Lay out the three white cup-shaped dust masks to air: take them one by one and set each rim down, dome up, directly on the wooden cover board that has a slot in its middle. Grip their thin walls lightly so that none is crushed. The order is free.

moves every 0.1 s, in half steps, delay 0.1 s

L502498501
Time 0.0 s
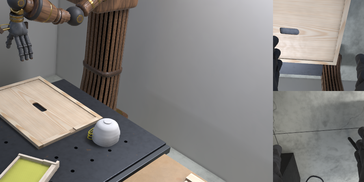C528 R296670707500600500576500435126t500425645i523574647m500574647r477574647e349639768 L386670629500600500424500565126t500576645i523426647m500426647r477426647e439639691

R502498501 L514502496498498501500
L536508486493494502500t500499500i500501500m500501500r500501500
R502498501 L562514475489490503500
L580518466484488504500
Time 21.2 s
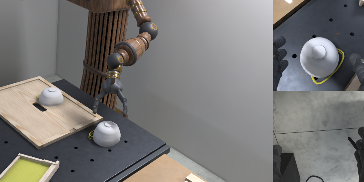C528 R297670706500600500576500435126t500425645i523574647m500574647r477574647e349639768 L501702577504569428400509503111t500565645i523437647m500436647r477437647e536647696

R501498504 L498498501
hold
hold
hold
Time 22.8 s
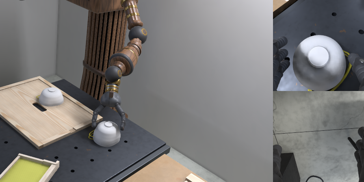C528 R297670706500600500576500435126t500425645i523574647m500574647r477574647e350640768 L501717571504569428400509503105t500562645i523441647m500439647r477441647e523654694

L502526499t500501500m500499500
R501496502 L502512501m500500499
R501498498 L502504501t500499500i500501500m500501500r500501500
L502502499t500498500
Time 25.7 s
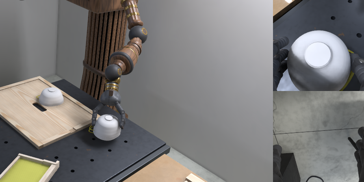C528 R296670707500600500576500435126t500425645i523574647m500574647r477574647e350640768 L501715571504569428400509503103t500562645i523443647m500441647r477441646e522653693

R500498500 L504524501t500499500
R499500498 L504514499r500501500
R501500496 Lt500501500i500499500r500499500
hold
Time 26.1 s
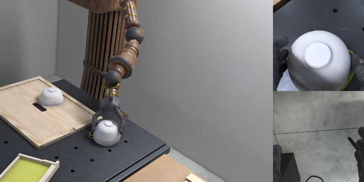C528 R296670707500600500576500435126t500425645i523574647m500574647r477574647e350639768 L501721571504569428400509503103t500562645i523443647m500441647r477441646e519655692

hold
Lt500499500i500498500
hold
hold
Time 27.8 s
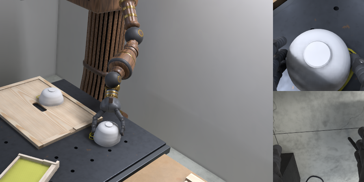C528 R297670706500600500576500435126t500425645i523574647m500574647r477574647e349639768 L502723571504569428400509503105t500562645i523439647m500439647r477439646e518655693

L500494500i500501500m500499500r500501501
Lt500498500i500498500m500498500
R501500504 L502494501m500499500
R503498505 Lt500497500i500499500r500502500
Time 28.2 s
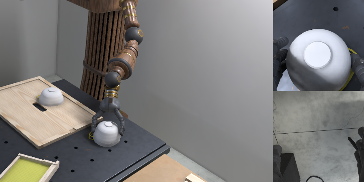C528 R296670707500600500576500435126t500425645i523574647m500574647r477574647e350640769 L501722571504569428400509503104t500562645i523441647m500440647r477439647e518655693

R499498502 L501494502r500503500
R499500496 L500496500
L501496498r500502500
L500494500
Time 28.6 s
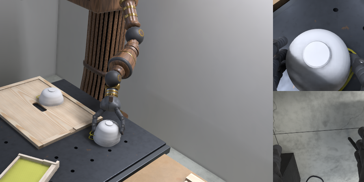C528 R297670707500600500576500435126t500425645i523574647m500574647r477574647e350639768 L502721571504569428400509503103t500561645i523441647m500441647r477440646e519655693

R502498501 L501490502
L501486502
L499482502
R499498504 L498474499
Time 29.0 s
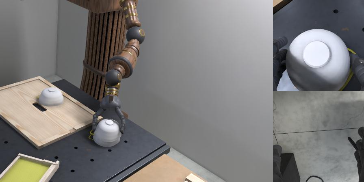C528 R297670706500600500576500435126t500425645i523574647m500574647r477574647e350639768 L502719571504569428400509502103t500561645i523441647m500441647r477440646e520655693

L498468499
L500462500
R502498501 L501460502
R499500502 L500462500
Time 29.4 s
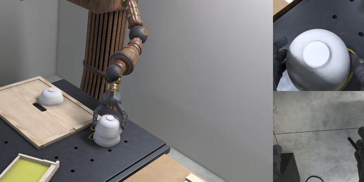C528 R297670706500600500576500435126t500425645i523574647m500574647r477574647e350640768 L502713571504569428400509502102t500561645i523441647m500441647r477440646e524653693

L496470499
L498482499
hold
hold
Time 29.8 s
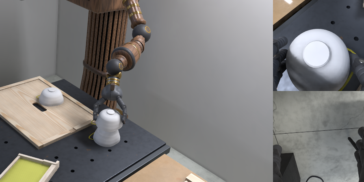C528 R297670707500600500576500435126t500425645i523574647m500574647r477574647e349640768 L502706571504569428400509503102t500561645i523441647m500441647r477440646e527650693

hold
R502498499
hold
L489498501t500498501i500501500m500501500r500503501
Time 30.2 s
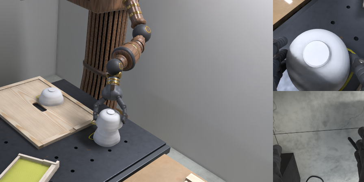C528 R297670706500600500576500435126t500425645i523574647m500574647r477574647e349640768 L502706571504569428400509503102t500561645i523441647m500441647r477440646e527650693

L466496502500502500500
L442496505500506500500
L425494506500508500500r500502500
R499500502 L412496507500508500500
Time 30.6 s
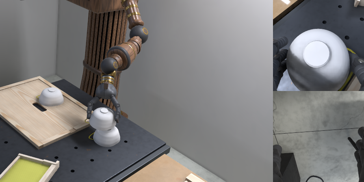C528 R297670706500600500576500435126t500425645i523574647m500574647r477574647e350639768 L493706572502569428401509506101t500560645i523441647m500441647r477440647e524652693

L405498509500508500500t500498500
R501498504 L403500510500510500500m500501500
R501496502 L403504510500510500500
R501498498 L406512507500510500500r500503500
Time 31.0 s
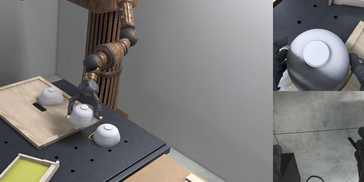C528 R297670707500600500576500435126t500425645i523574647m500574647r477574647e350640769 L471706574497569428401509513101t500560645i523441647m500442646r477440646e512658693

R500502494 L406520505500510500500t500498500
L404522506500510500500i500501500
L403522508499510502500
L410520508499510502500
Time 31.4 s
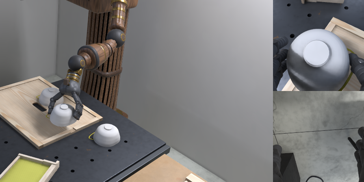C528 R296670706500600500576500435126t500425645i523574647m500574647r477574647e350639768 L449711575492569429402509520100t500560645i523442647m500442646r477441646e495662693

L420522509500510500500
R501496504 L434528509500508500500
R499498502 L456538505
R498500501 L475540501
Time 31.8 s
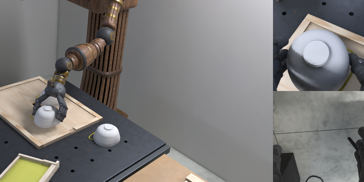C528 R297670706500600500576500435126t500425645i523574647m500574647r477574647e350639768 L433717577487569429404509526100t500559645i523442647m500442646r477441646e481661693

L487534500
L496522501t500499500r500501500
L501510502t500501500r500499500
Lt500502500i500498500m500498500r500498500
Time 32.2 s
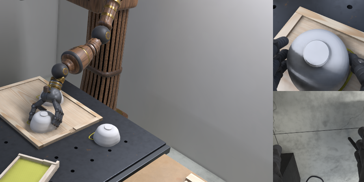C528 R296670707500600500576500435126t500425645i523574647m500574647r477574647e349639768 L430723576487569429404509526100t500559645i523442647m500442646r477441646e476660692

L504500501t500503500i500497500m500497500r500497500
Lt500504500i500495500m500495500r500496500
Lt500508500i500492500m500492500r500492500
Lr500494500
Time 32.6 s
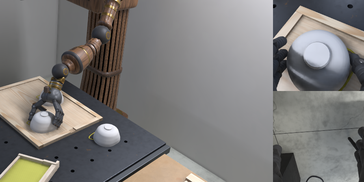C528 R296670707500600500576500435126t500425645i523574647m500574647r477574647e349639768 L431724577487569429404509526107t500563645i523438647m500438647r477437646e476660692

hold
L502498501
L502498499
hold
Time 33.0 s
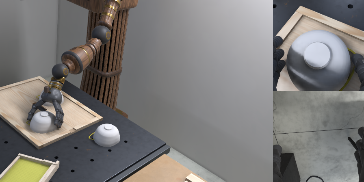C528 R297670707500600500576500435126t500425645i523574647m500574647r477574647e349639768 L431724577487569429404509526119t500569645i523433647m500432646r477432646e476660692

hold
hold
L501478504
L502454507
L505432510
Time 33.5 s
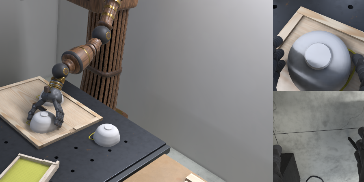C528 R297670706500600500576500435126t500425645i523574647m500574647r477574647e350639768 L431722577487569429404509526119t500569645i523433647m500432646r477432646e477660692

L513422512
L539426510500498500500
L567442506500494500500
L589470502500490500500
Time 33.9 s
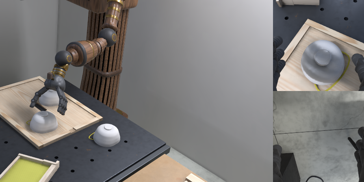C528 R296670707500600500576500435126t500425645i523574647m500574647r477574647e349639768 L435706579488569429404509525119t500569645i523433647m500432646r477432646e486663694

L602494500500490500500
L605504499500490500500
L603506498500490500500
L603506498500490500500
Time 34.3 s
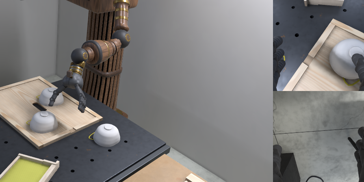C528 R297670706500600500576500435126t500425645i523574647m500574647r477574647e349639768 L457703579493569428402509518119t500569645i523433647m500432646r477432646e504662695

L605506499500488500500
L605504499500488500500
L601504498500490500500
L592504499500492500500
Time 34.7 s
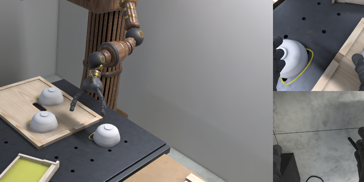C528 R296670707500600500576500435126t500425645i523574647m500574647r477574647e349639768 L480704578499569428401508510119t500569645i523433647m500432646r477432646e521657696

L582504500500492500500
L567504500498492499500
L552502501
L529498501500498500500
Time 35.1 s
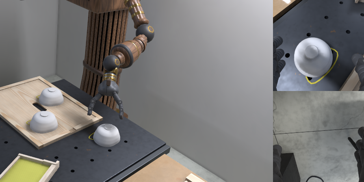C528 R296670707500600500576500435126t500425645i523574647m500574647r477574647e350640768 L498706578503569428400508504119t500569645i523433647m500432646r477432646e533650697

L513498500
R499500498
L498502499501498498500
R500500500
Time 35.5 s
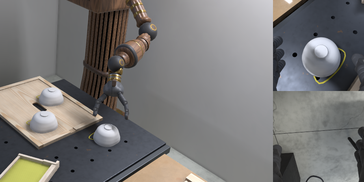C528 R297670707500600500576500435126t500425645i523574647m500574647r477574647e350639768 L502705578504569428400508503119t500569645i523433647m500432646r477432646e535648697

L499498502500500500500
hold
L504502501i500501500m500501500r500501500
R501498504 L500518494
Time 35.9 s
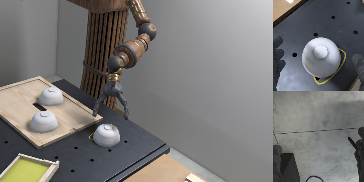C528 R297670706500600500576500435126t500425645i523574647m500574647r477574647e350639768 L503706578505569428400509502119t500569645i523433647m500432646r477432646e535648697

L496536484t500499500i500501500
L494550477t500497501m500501501r500502501
L493558475t500497500i500503500m500504500r500504500
L496556480t500498500i500501500m500502500r500502500
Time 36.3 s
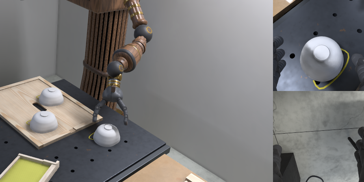C528 R297670707500600500576500435126t500425645i523574647m500574647r477574647e350640768 L502713575504569428400509502117t500568645i523434647m500433647r477433646e528653696

R501498502 L502546488t500499500r500501500
L504536495t500499500i500500499r500501500
R502498501 L503526497i500501500m500501500r500502500
L502512499t500498500i500503500m500503500r500503500
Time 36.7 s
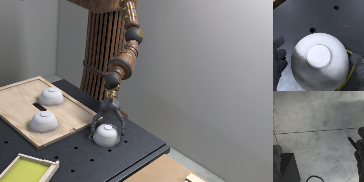C528 R296670707500600500576500435126t500425645i523574647m500574647r477574647e349640768 L502724571504569428400509502113t500566645i523435647m500436647r477436646e517656693

Li500502500m500501500
L500500500t500498500m500501500
Lt500496500i500504500m500504500r500503500
hold
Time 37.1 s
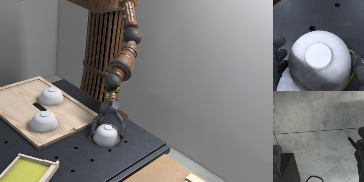C528 R296670706500600500576500435126t500425645i523574647m500574647r477574647e349639768 L502726571504569428400509502109t500564645i523438646m500438647r477439646e516656692

Lt500499500i500502500m500501500
Lt500499500r500502500
Li500501500m500500501
Lm500501500r500502500
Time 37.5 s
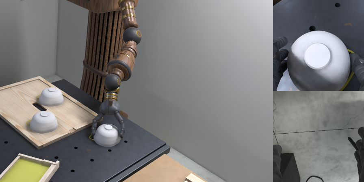C528 R297670706500600500576500435126t500425645i523574647m500574647r477574647e349639768 L502726571505569428400509502104t500562645i523441646m500440647r477441646e516656692

Lt500498500i500502500
L501500502r500503500
Lt500498500m500501500r500503501
R502498501 L501498502t500498500
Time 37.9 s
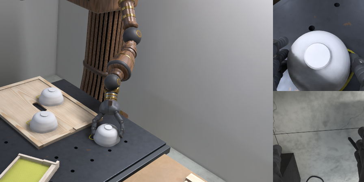C528 R297670707500600500576500435126t500425645i523574647m500574647r477574647e350640769 L502726571504569428400509502102t500561645i523442646m500441647r477441646e516656692

R499500496 L501500498i500501500r500503501
L501496498m500501500
L500488500
L502476501
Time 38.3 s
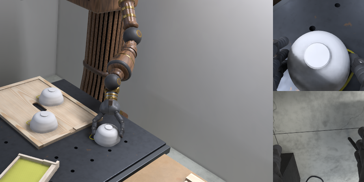C528 R296670706500600500576500435126t500425645i523574647m500574647r477574647e350639768 L502725571505569428400509502101t500561645i523443646m500442647r477441647e516656692

L501464502
R501498502 L499458502
L498458501
R500500500 L498466499
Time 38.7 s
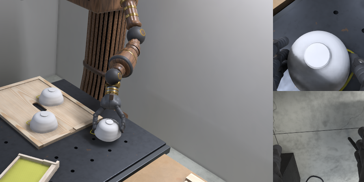C528 R297670707500600500576500435126t500425645i523574647m500574647r477574647e349639768 L502718571505569428400509502101t500561645i523443646m500442647r477442647e521654693

hold
hold
Lt500498500i500501500m500501500r500503500
L500498500
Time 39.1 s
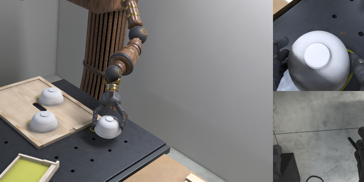C528 R296670706500600500576500435126t500425645i523574647m500574647r477574647e349639768 L502714571505569428400509502101t500560645i523443646m500442647r477442647e523653693

R501498502 L493496508
L477496520500502500500t500497500r500503500
L455496530500504500500i500501500m500501500
L438494539500506500500
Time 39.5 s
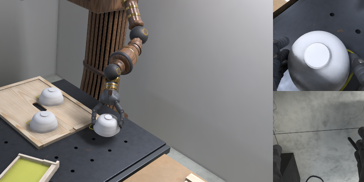C528 R297670706500600500576500435126t500425645i523574647m500574647r477574647e350640768 L499714574504569428400509503099t500560645i523444646m500443647r477442646e524654695

L428496549500506500500
L427496555500506500500
L426498557500508500500
L426500557500508500500
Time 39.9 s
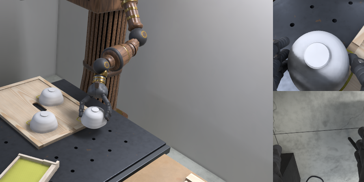C528 R296670707500600500576500435126t500425645i523574647m500574647r477574647e349639768 L482713585501569428401509508099t500559645i523444646m500443647r477443646e524659700

L427502555499506502500
L427504555500506500500
L430504552500508500500
L435508547500508500500
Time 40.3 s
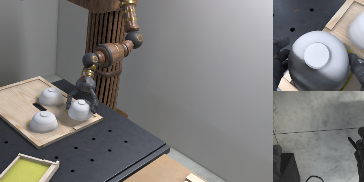C528 R297670706500600500576500435126t500425645i523574647m500574647r477574647e349639768 L466714598497569428401509513098t500559645i523444646m500443647r477443646e519666708

L449518537
L467530525502502501500
L483534516
L496530507
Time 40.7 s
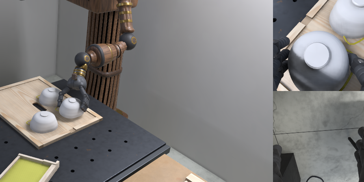C528 R296670707500600500576500435126t500425645i523574647m500574647r477574647e350640768 L456719605495569428402509516098t500559645i523444646m500443647r477443646e511671714

R501498498 L501522502t500499500r500502500
L502512499t500501500r500499500
R500500500 L501504498t500502500i500498500m500498500r500498500
Lt500503500i500497500m500497500r500497500
